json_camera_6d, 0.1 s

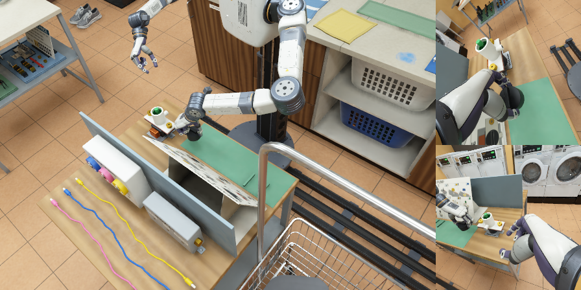R -296 -340 1508, 59 77 24, -65 63 -42, 22, tips 15 21 124, 15 72 125, 7 44 74, -10 41 66, -22 39 60. L -105 -54 1413, 26 61 75, 87 20 -46, 53, tips 15 -9 124, 24 -77 125, 6 -77 125, -9 -40 59, -21 -40 54. Base. Camera 1146, -8 -60 -79
{"right": {"position": [-0.296, -0.340, 1.508], "rotation": [0.473, -0.088, -0.876, -0.651, 0.635, -0.416], "gripper": 0.022, "thumb": [0.015, 0.021, 0.124], "index": [0.015, 0.072, 0.125], "middle": [0.007, 0.044, 0.074], "ring": [-0.010, 0.041, 0.066], "little": [-0.022, 0.039, 0.060]}, "left": {"position": [-0.105, -0.054, 1.413], "rotation": [0.429, -0.767, 0.477, 0.865, 0.197, -0.461], "gripper": 0.053, "thumb": [0.015, -0.009, 0.124], "index": [0.024, -0.077, 0.125], "middle": [0.006, -0.077, 0.125], "ring": [-0.009, -0.040, 0.059], "little": [-0.021, -0.040, 0.054]}, "base": [0.000, 0.000, 0.000]}

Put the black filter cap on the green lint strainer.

{"right": {"position": [-0.296, -0.341, 1.508], "rotation": [0.473, -0.088, -0.876, -0.651, 0.635, -0.416], "gripper": 0.022, "thumb": [0.015, 0.021, 0.124], "index": [0.015, 0.073, 0.125], "middle": [0.007, 0.044, 0.074], "ring": [-0.010, 0.041, 0.066], "little": [-0.021, 0.039, 0.060]}, "left": {"position": [-0.120, -0.089, 1.378], "rotation": [0.184, -0.823, 0.537, 0.946, 0.000, -0.323], "gripper": 0.038, "thumb": [0.016, -0.029, 0.122], "index": [0.023, -0.068, 0.124], "middle": [0.006, -0.068, 0.123], "ring": [-0.010, -0.040, 0.058], "little": [-0.021, -0.040, 0.052]}, "base": [0.000, 0.000, -0.001]}
